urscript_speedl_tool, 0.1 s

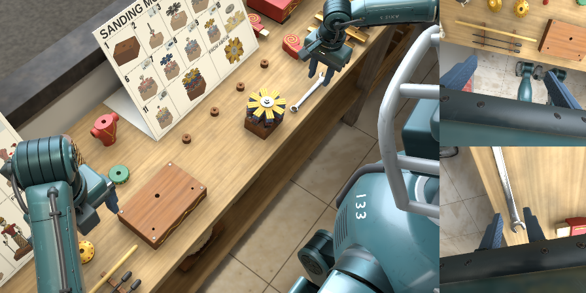R 275 917 837, 0 100 0, -77 0 64, 34. L -203 698 302, 0 100 0, 63 0 78, 110. Base. Camera 952, 1 83 56, 100 -2 0

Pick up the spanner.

speedl(in_tool([0.006, 0.001, 0.062, 0.00, 0.00, 0.00]), a=5) # right
rq_move(176) # right
speedl(in_tool([0.000, 0.000, 0.000, 0.00, 0.00, 0.00]), a=5) # left
rq_move(0) # left
set_base([0.000, 0.000, 0.00])
